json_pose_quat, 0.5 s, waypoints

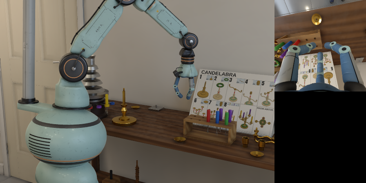R 338 -363 199, 0 2 -100, 62 78 1, 28, tips 0 -22 146, 19 11 147, -19 11 147. Base. Camera -1218 -1047 626, 83 50 -24, 52 -85 0
{"arm": {"position": [0.338, -0.363, 0.199], "rotation": [0.004, -0.329, -0.944, -0.007], "gripper": 0.028, "thumb": [0.000, -0.022, 0.146], "index": [0.019, 0.011, 0.147], "middle": [-0.019, 0.011, 0.147]}, "base": [0.000, 0.000, 0.000]}

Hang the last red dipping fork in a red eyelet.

{"arm": {"position": [0.347, -0.472, 0.164], "rotation": [0.001, -0.372, -0.928, -0.003]}}
